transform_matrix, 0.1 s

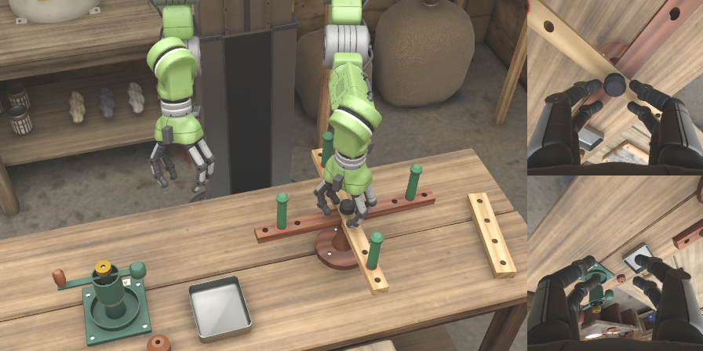R 423 -261 1002, 34 -6 -94, 58 80 16, 55, tips 19 -35 146, 18 36 147, -18 35 146, -18 -35 147. L 548 49 950, 0 0 -100, 78 63 0, 39, tips 19 27 147, 18 -28 146, -18 -27 147, -18 28 146. Base. Camera 1383 -349 2003, -67 18 -72, 26 97 0
right matrix: -0.743 0.579 0.337 0.423 0.598 0.800 -0.056 -0.261 -0.302 0.160 -0.940 1.002; gripper: 0.055; thumb: 0.019 -0.035 0.146; index: 0.018 0.036 0.147; middle: -0.018 0.035 0.146; ring: -0.018 -0.035 0.147
left matrix: -0.628 0.778 -0.001 0.548 0.778 0.628 -0.001 0.049 0.000 -0.001 -1.000 0.950; gripper: 0.039; thumb: 0.019 0.027 0.147; index: 0.018 -0.028 0.146; middle: -0.018 -0.027 0.147; ring: -0.018 0.028 0.146
base: 0.000 0.000 0.000

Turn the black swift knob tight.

right matrix: -0.743 0.579 0.337 0.424 0.598 0.800 -0.056 -0.261 -0.302 0.160 -0.940 1.001; thumb: 0.019 -0.036 0.146; middle: -0.018 0.036 0.146; ring: -0.018 -0.036 0.147
left matrix: -0.933 0.360 -0.002 0.553 0.360 0.933 -0.001 0.056 0.001 -0.001 -1.000 0.950; middle: -0.018 -0.026 0.146; ring: -0.018 0.027 0.147
